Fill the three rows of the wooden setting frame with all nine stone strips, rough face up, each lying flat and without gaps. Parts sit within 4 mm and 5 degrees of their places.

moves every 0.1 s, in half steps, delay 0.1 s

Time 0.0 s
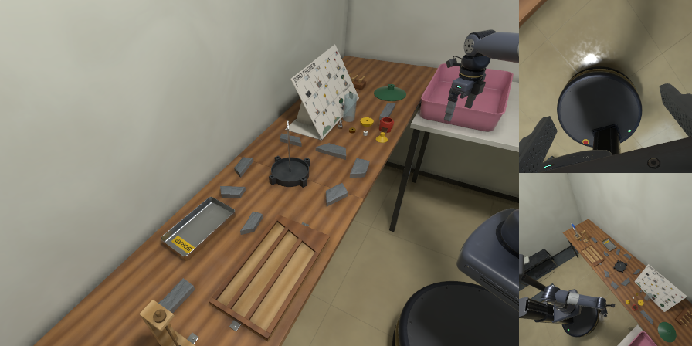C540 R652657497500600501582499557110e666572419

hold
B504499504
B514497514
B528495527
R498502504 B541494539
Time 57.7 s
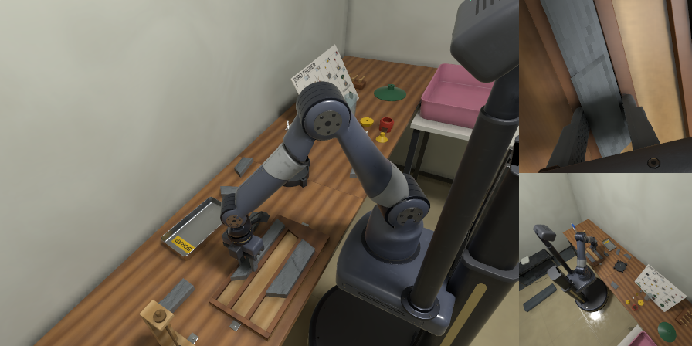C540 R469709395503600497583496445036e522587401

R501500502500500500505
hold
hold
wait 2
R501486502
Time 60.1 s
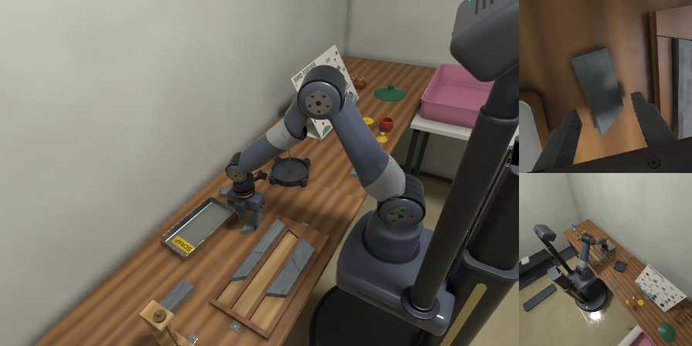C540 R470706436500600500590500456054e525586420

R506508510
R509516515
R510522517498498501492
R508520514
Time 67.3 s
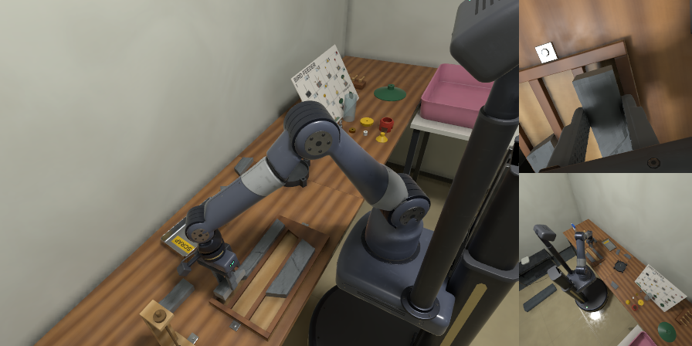C540 R456703376512599492417514555036e515593394

R503518501
R504514502
R501508502
R497504502503500501500
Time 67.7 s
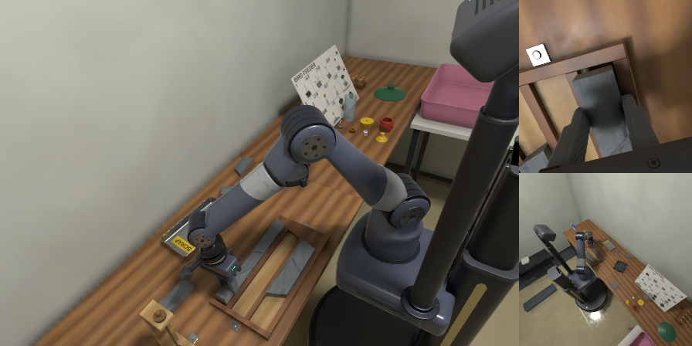C540 R456707376512599492417514555036e513595393

R498504501507500507500
R503506501510500517500
R503506501511500519500
R504506500508500514500
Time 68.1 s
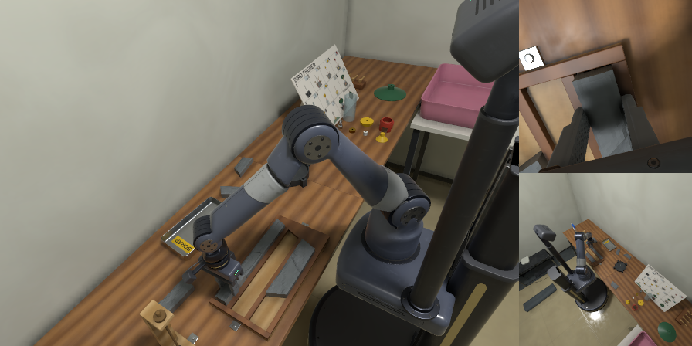C540 R456708376504600498417505555036e514594392

R502504499504500507500
hold
R503498501
hold
R503498501500500500510
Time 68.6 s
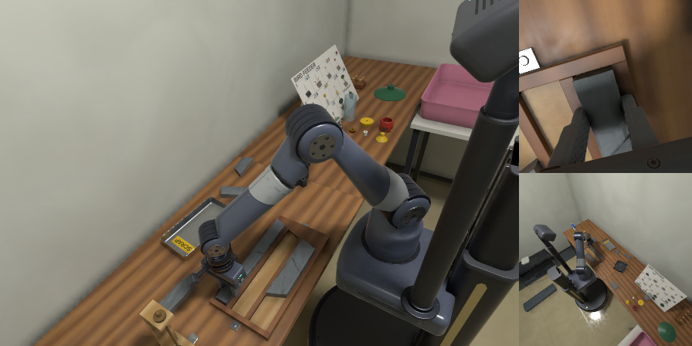C540 R456709376500600501417499555036e516593390

R503498501500500500505
hold
hold
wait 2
R501486502
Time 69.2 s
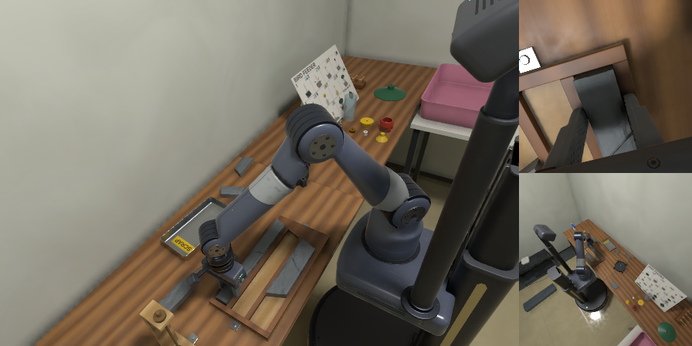C540 R457709376500600501417499555041e516593390

R498472501
R484462500
R463460501500502500521
R434466503500504500500
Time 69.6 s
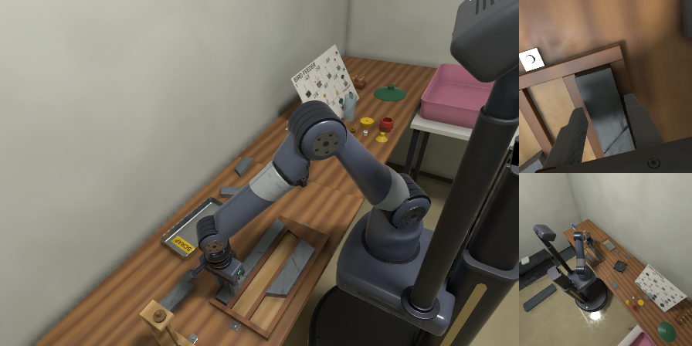C540 R455704376500600501417499555041e518591391

R411478503500504500500
R399494503500506500500
R396504503498506501500
R405518502498506501500
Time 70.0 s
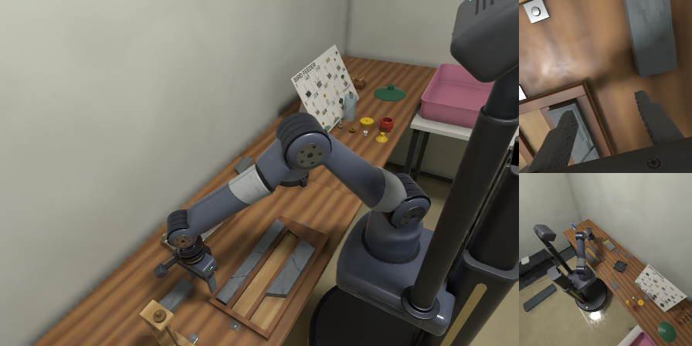C540 R434699376500600501419500559062e505604391

R419526502498506501500
R449530501
R478526502
R496512500
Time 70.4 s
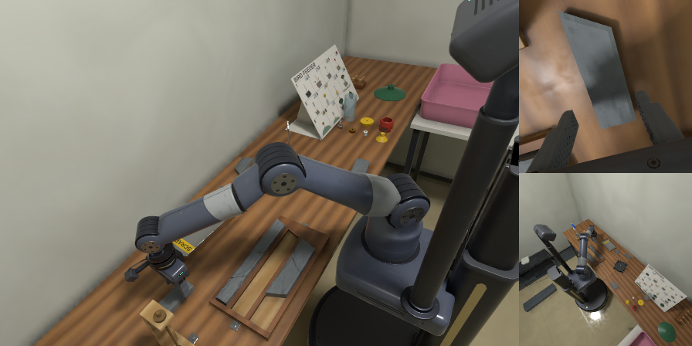C540 R419705376501600500421501561062e496617391

hold
R503498501
hold
hold
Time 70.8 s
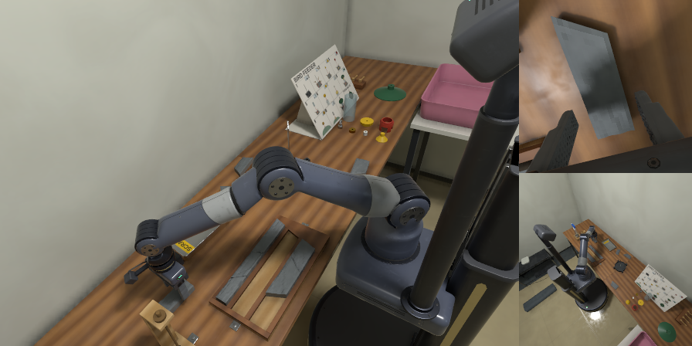C540 R419706376500600500421500561062e496617391

R501502497
R497506495
R495514491
R495520491500500500492
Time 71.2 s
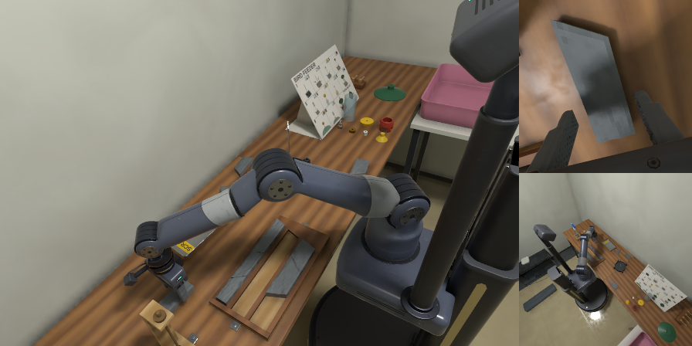C540 R418707376500600500421500561062e496618391

R499520494
R501512497
hold
hold
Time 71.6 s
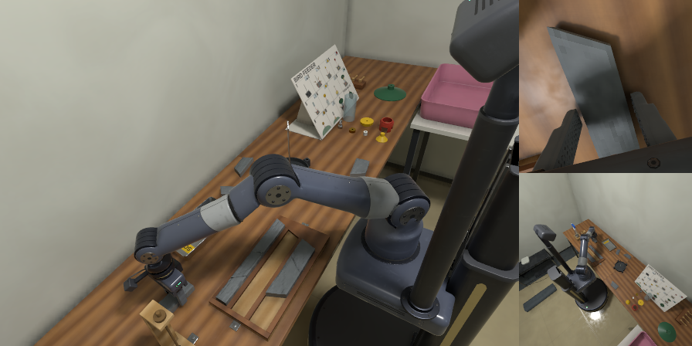C540 R417711374500600500421500561054e494622390

R503498501501500502460
R503498501501500502460
R503498501500500500460
R503498501500500500490
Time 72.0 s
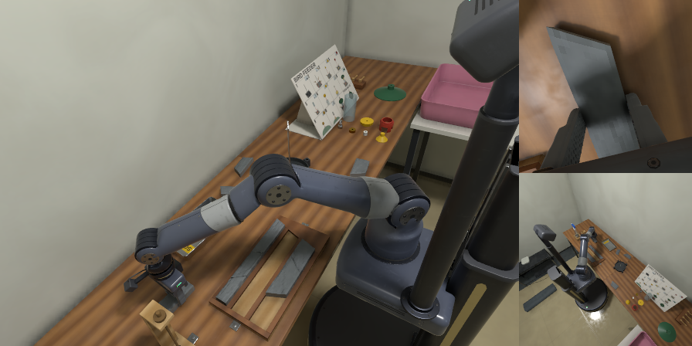C540 R417711374500600500421500561044e494621390

R503498501500500500490
R502498499500500500490
hold
hold
R501498502
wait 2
R503484501
R503470501
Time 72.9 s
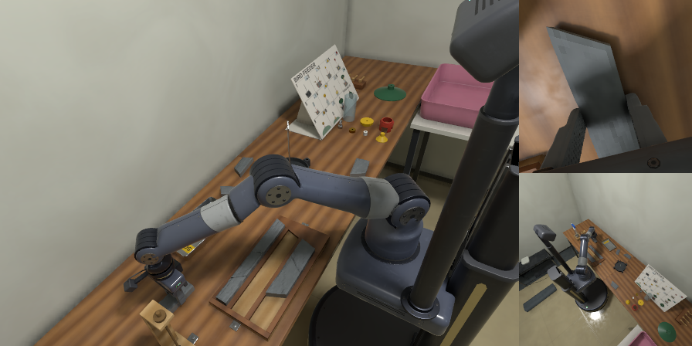C540 R417711374500600500421500561044e494622390

R507454500500506500500
R513448499500514500500
R520452497500524500500
R522464498499532498500
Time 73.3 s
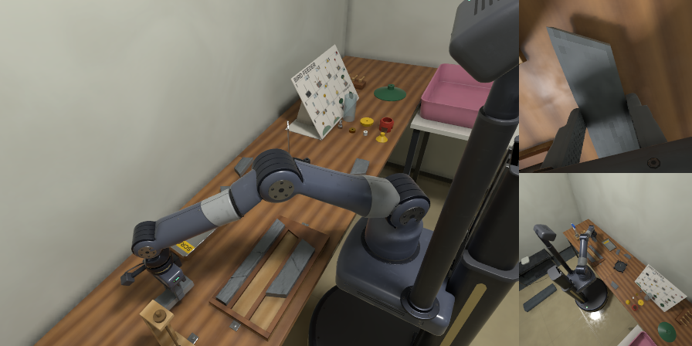C540 R419702374500600500426500567044e498615390

R520472497497536499500
R518476498497538499500
R519480500499538498500
R521482499499538498500
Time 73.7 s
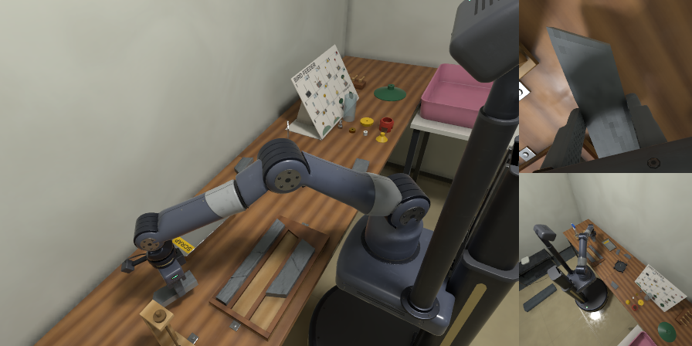C540 R423697374501600499447501585044e501610390

R521482496498536501500
R520482497498536501500
R522484498499538498500
R522486498499538498500
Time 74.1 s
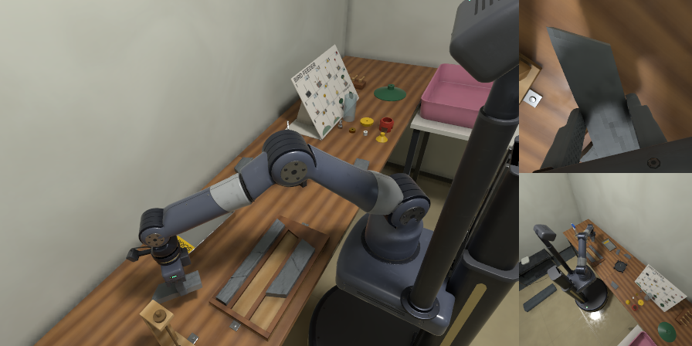C540 R426695373501600498469502595044e503606391

R522486498498536501500
R523486500498538501500
R523486500497538499500
R522488498497538499500
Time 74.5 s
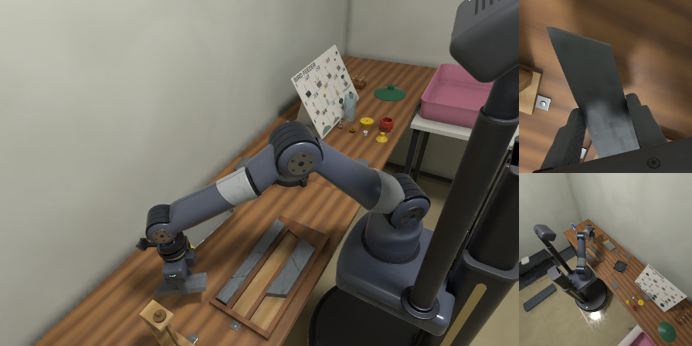C540 R431693373500600496497504600044e507602391

R522488498498536501500
R524490497500536500500
R525490499500538500500
R525492499498538501500
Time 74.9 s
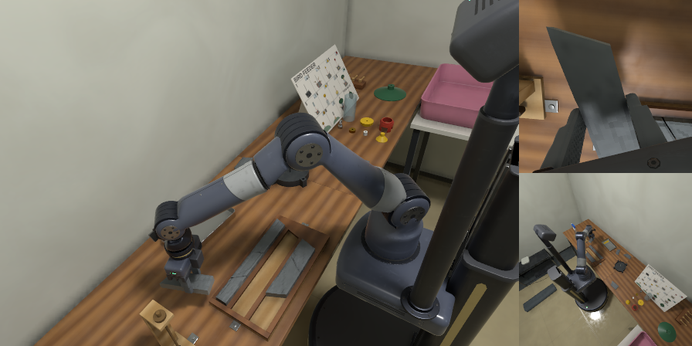C540 R436691372499600495529505596044e512596392

R525490499498538501500
R525492499498538501500
R524492497498538501500
R524494497498536501500
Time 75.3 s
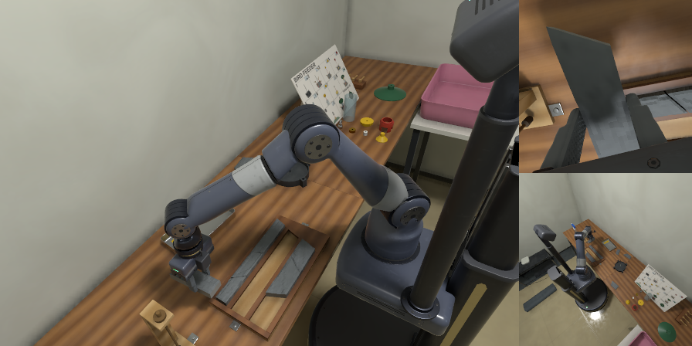C540 R441690372497600494555506583044e516592392

R523494500498536501500
R525496499499538503500
R525496499501538502500
R525498499500538500500
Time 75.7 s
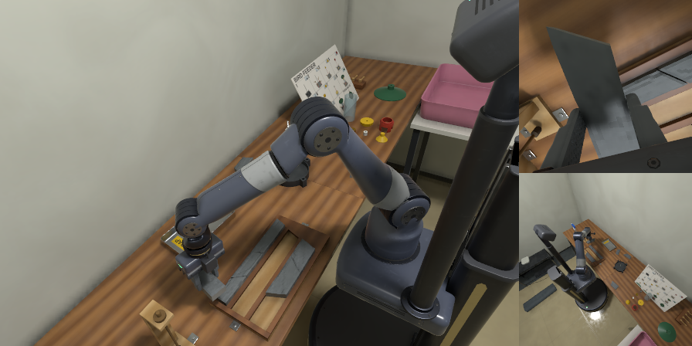C540 R446689371494600495576508564044e521589392

R523498500498538501500
R523498500499538503500
R525498499499536503500
R525500499499536503500
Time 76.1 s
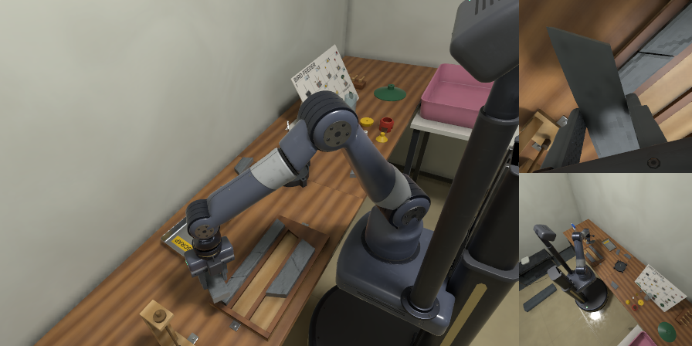C540 R451690371492600496591509540044e525586392

R526500500500538500500
R523500500500538500500
R523500500501538502500
R523500500501538502500
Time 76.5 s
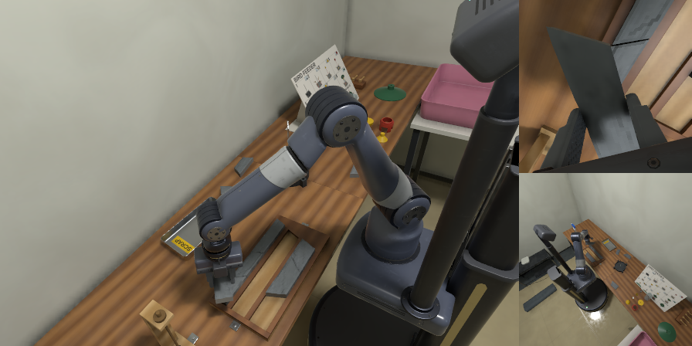C540 R456691371490600498599510512044e528584391

R523500500501538502500
R524504501499536503500
R526504500499538503500
R523502500501538502500
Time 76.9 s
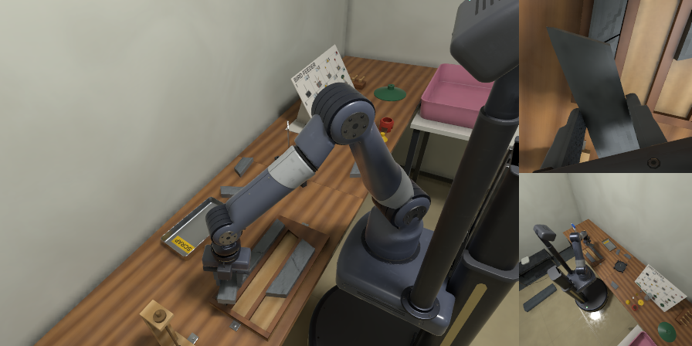C540 R460692370489599501599511488044e530583391

R523504500501538502500
R526508500501536502500
R528510499501534502500
R528514499503532501500
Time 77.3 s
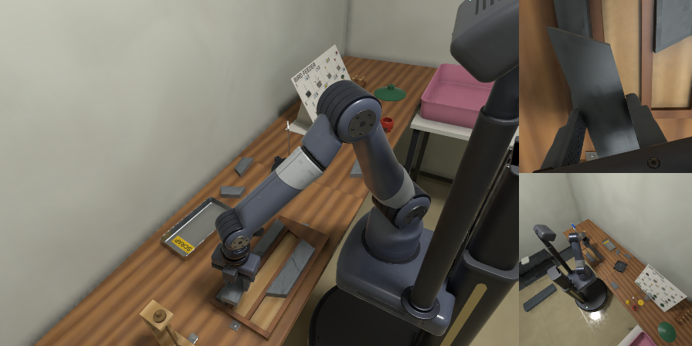C540 R466694370488599505590513458044e533581389

R523518500501522502500
R517520501500512500500
R508510502
R503502501
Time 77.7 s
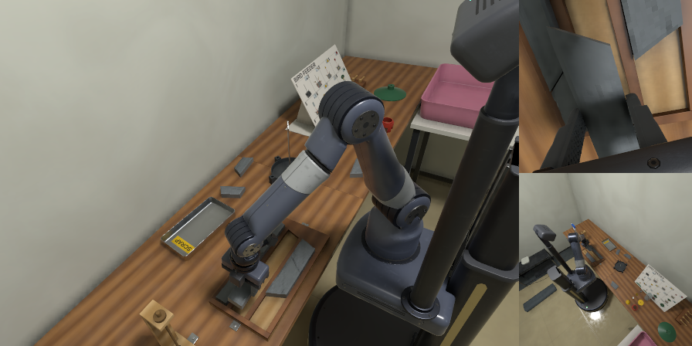C540 R470698370489599507583513445044e533582388

hold
hold
R503510501
R502524499498502501500
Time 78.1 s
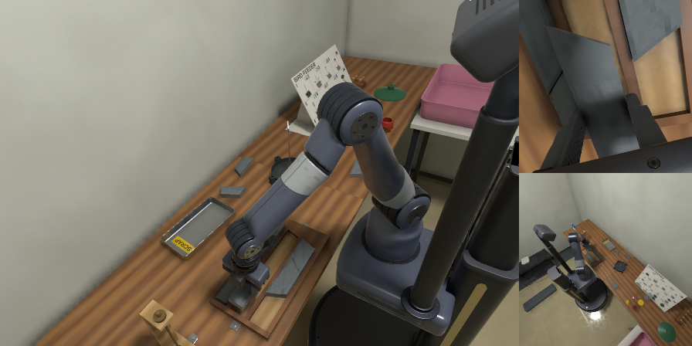C540 R470698370489599507583513445044e532582388

R500528500
R501524502
R501518502
R503514501
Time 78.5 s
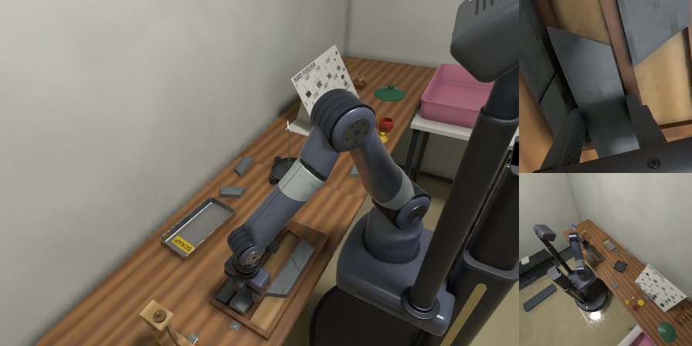C540 R470705370489599506582513445044e528585387

R503508501
R504504500
R503502501496500493500
R503504501492500486500
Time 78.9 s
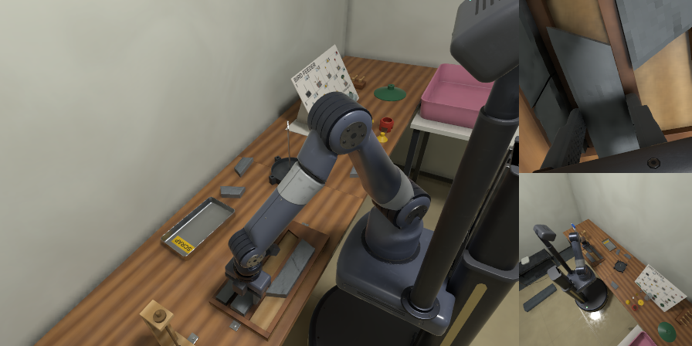C540 R470707370490599506583511445044e527585387

R500508500489500486500
R499508498491500489500
hold
hold
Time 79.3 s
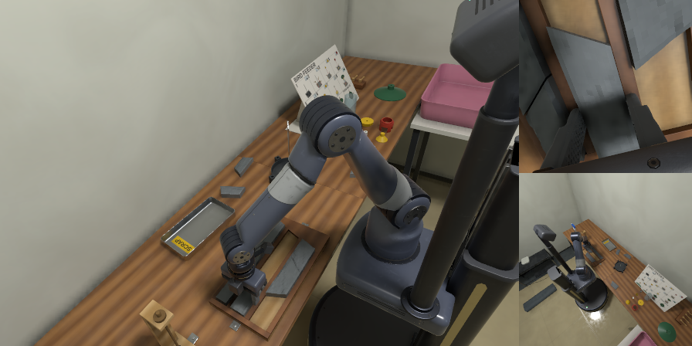C540 R469709369499600500583501444044e523588388

R500498500
hold
R500500500498500501510
R500500500498500501505
hold
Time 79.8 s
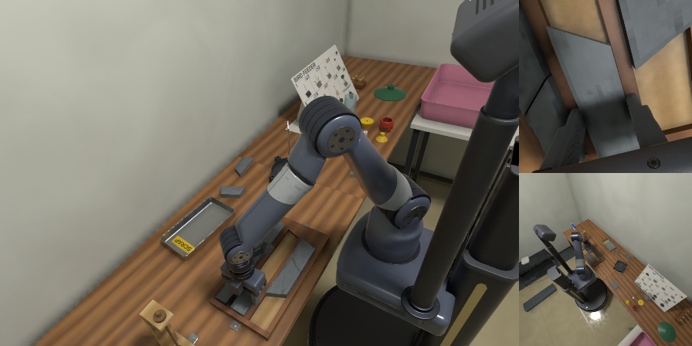C540 R469709369499600500583501445049e523588388

hold
hold
hold
hold
R501486502
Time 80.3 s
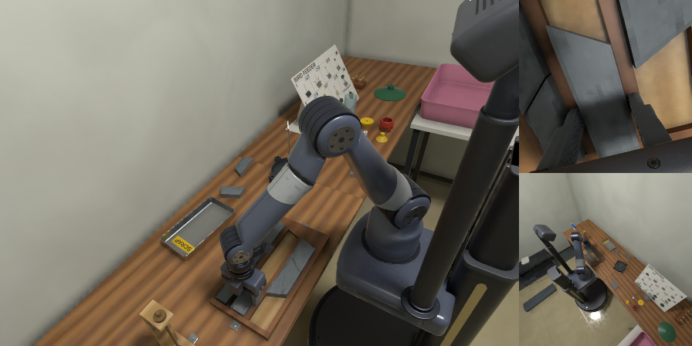C540 R469709369498600499583501444049e523588388

R501470506
R501460521
R499458540500500500513
R497462572
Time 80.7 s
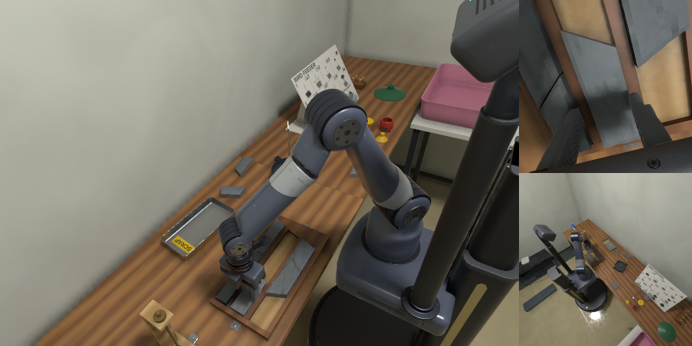C540 R469702374498600499583501445050e527584391

R494470597
R493476607502498499500
R494480609
R495484611500496500500
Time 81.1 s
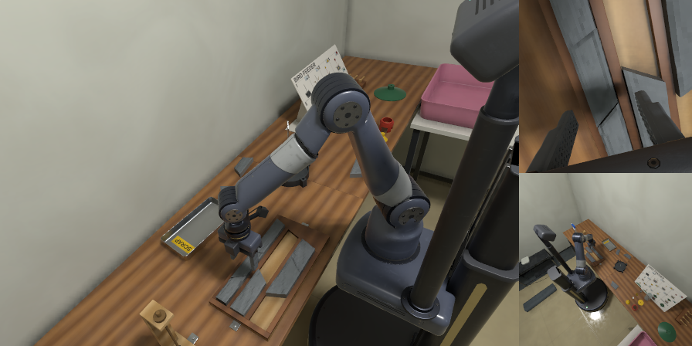C540 R467696396499600500584501445062e530581401

R494488612
R494490612500498500500
R494492609502496499500
R494492609
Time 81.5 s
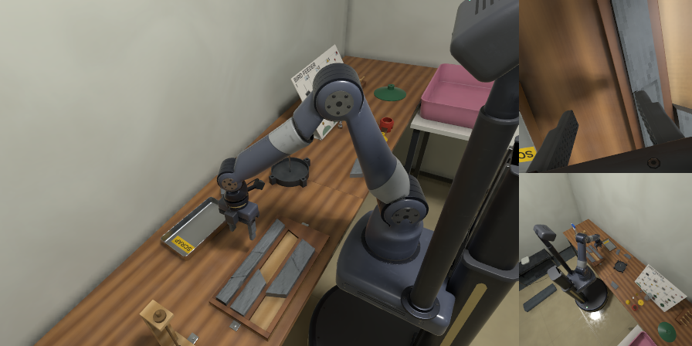C540 R466694420499600499585500447062e530582412

R494494612500498500500
R494498612500498500500
R494500612501496502500
R495500611
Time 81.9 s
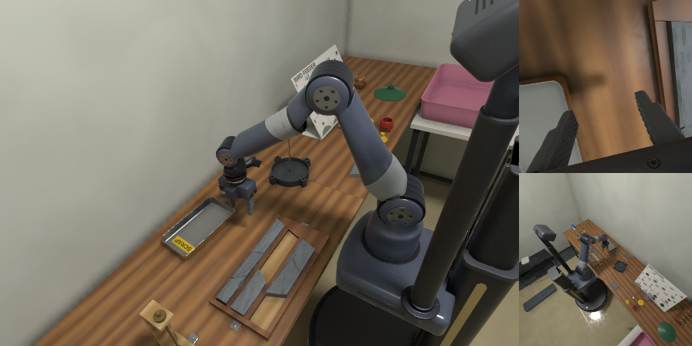C540 R464693444499600499586500449062e528584422

R495502611502498499500
R492504610502496499500
R492506610
R494508609500498500500
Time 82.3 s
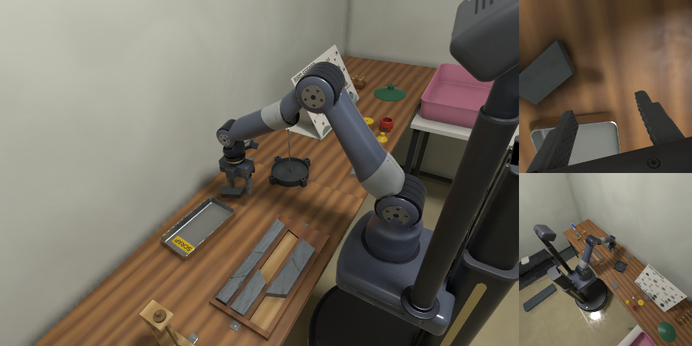C540 R462694468500600499587500451062e525591434

R496512608500498500500
R494514609501496502500
R494514609
R496518608502498499500
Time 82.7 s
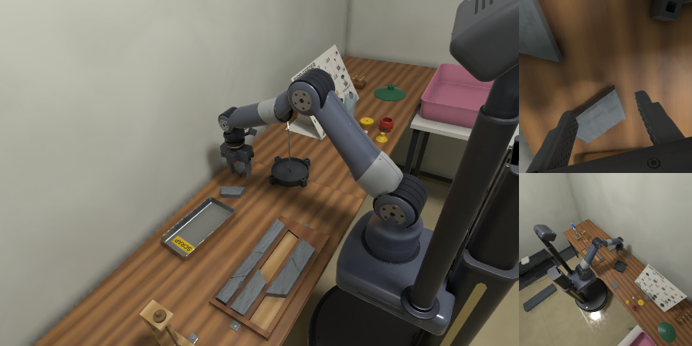C540 R461697492500600499588500453062e521601447

R495522606502498499500
R494528597
R496532585501498502500
R498532555
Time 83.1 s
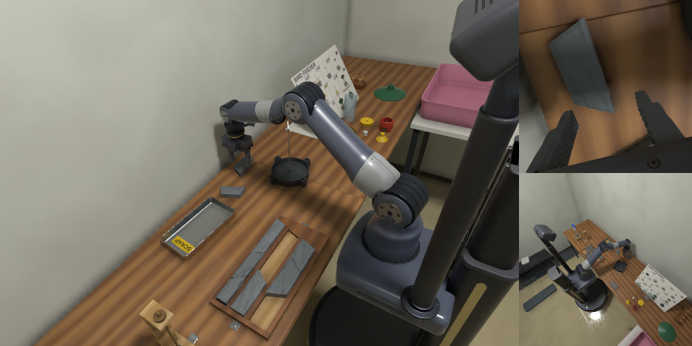C540 R460702511500600499589499454062e518612457

R501526528
R501514509
hold
hold
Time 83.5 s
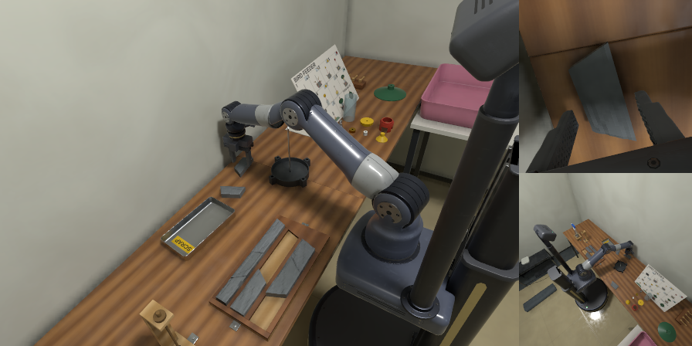C540 R459707517500600499589500455062e517620462

hold
hold
hold
R501498497
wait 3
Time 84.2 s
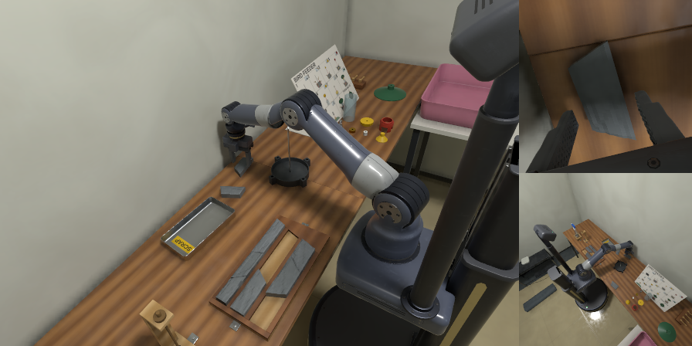C540 R459707517500600500589500455062e517620462

R504500502
R503506505
R504514507
R504518507500500500492
R504516507
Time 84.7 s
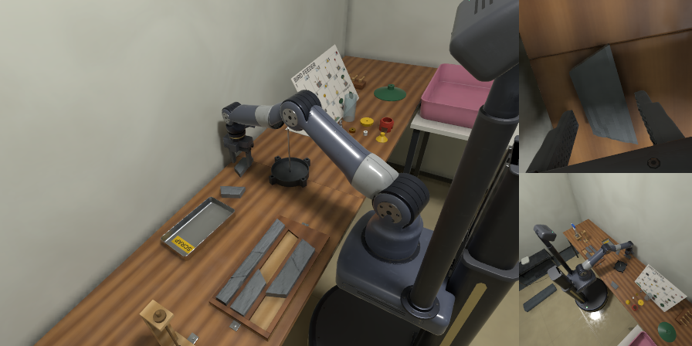C540 R460709518500600500589500455062e517621463

R502512503
hold
hold
R502498499500500500460
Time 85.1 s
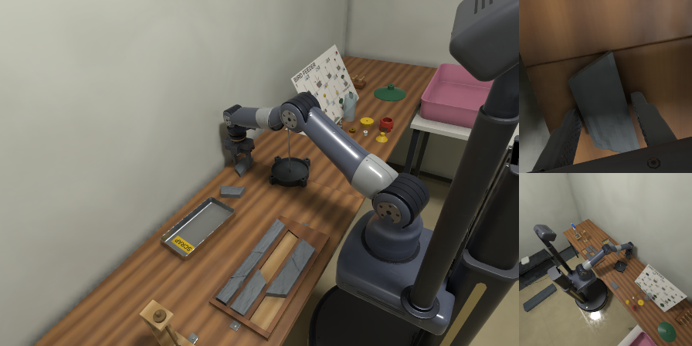C540 R460712519500600499589500455054e516623464

R502498499500500500460
R502498499500500500460
R502498499500500500490
R502498499500500500490
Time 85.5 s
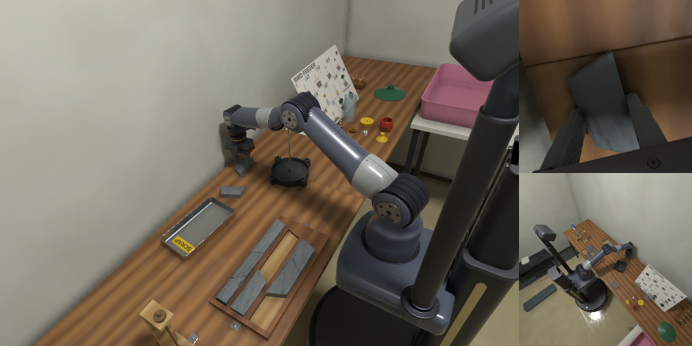C540 R460712519500600499589500455044e516623464

R502498499500500500490
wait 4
R502484499
R501468494
R505446474
R513436448
R518436423502502499500
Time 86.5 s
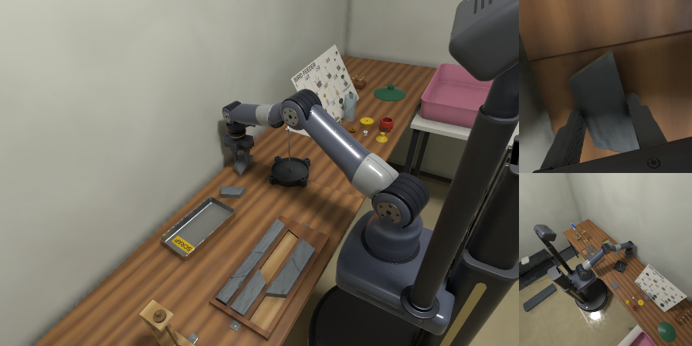C540 R461704515500600500589500455044e519614459

R522450406501502497500
R523462397498502497500
R522470395496504498500
R524474394498504497500
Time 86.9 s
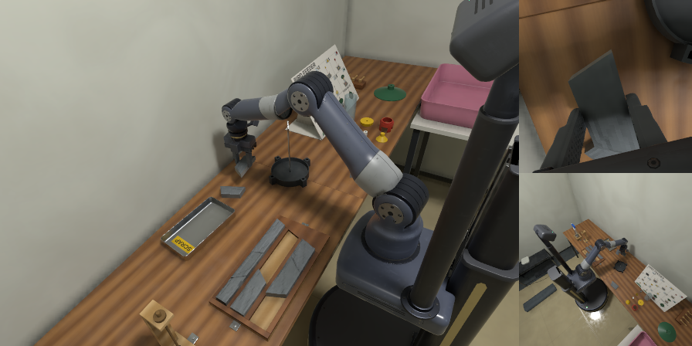C540 R464695497501600500589499454044e523601449

R526478393498504497500
R525482391498504497500
R523486392498504497500
R525490391498502497500
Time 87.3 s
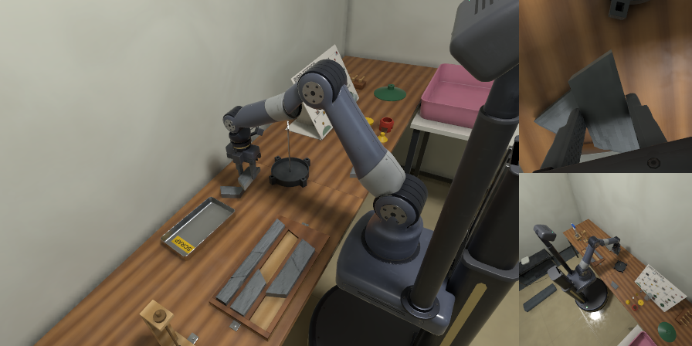C540 R470691471504600499587496451044e529587433

R525492391496502498500
R526494393496504498500
R525498391498504497500
R526502393498502497500
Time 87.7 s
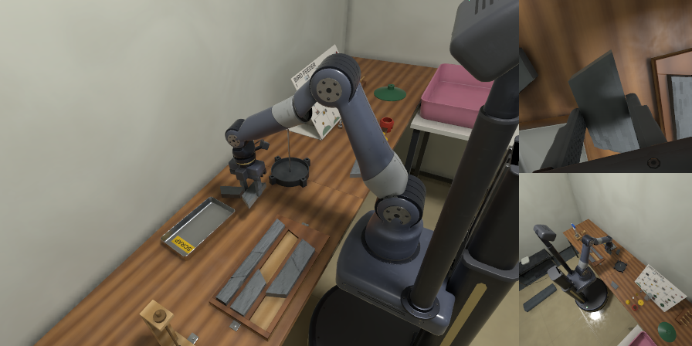C540 R475690448505600497586494449044e534581422

R525504391498504497500
R525504391498504497500
R523506392496502498500
R524510394496502498500
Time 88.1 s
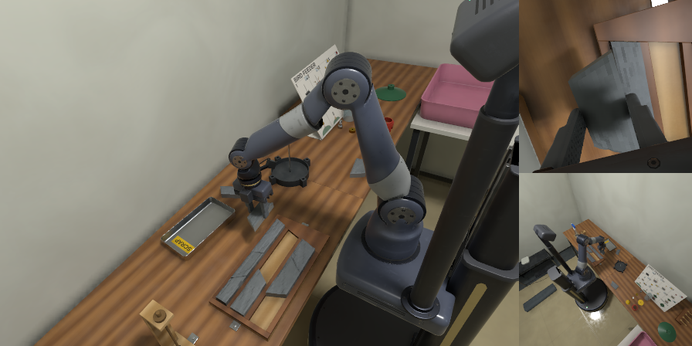C540 R480691424508600496584491447044e538578412

R525514395498504497500
R523516399
R519520413497502499500
R513522441
